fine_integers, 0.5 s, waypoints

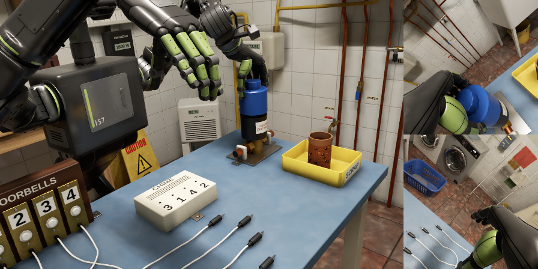R 577 -203 322, 0 0 -100, 100 0 0, 96, tips 15 -12 123, 21 106 124, 4 106 125, -13 107 122, -28 104 102. L 460 218 194, 0 0 -100, -22 -97 0, 73, tips 16 -5 125, 21 -93 126, 4 -93 126, -13 -86 122, -27 -88 109. Base. Camera 888 -551 430, -59 72 -38, 80 60 -9
57732,-20255,32173,-22187,-22208,37,9600,1495,-1205,12306,2112,10565,12424,395,10633,12532,-1254,10668,12163,-2815,10436,10223,46036,21775,19432,-31184,3528,38,7276,1586,-511,12463,2106,-9288,12559,400,-9285,12561,-1275,-8596,12185,-2723,-8837,10947,0,0,0

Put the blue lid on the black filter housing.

57781,-20163,32168,-22199,-22211,54,9600,1492,-1200,12307,2113,10562,12425,393,10631,12533,-1256,10666,12164,-2816,10434,10224,45554,21974,19398,-24763,19394,140,5808,1594,-2710,12340,2020,-7857,12641,400,-8393,12463,-1250,-8365,12178,-2713,-8838,10955,5,1,2
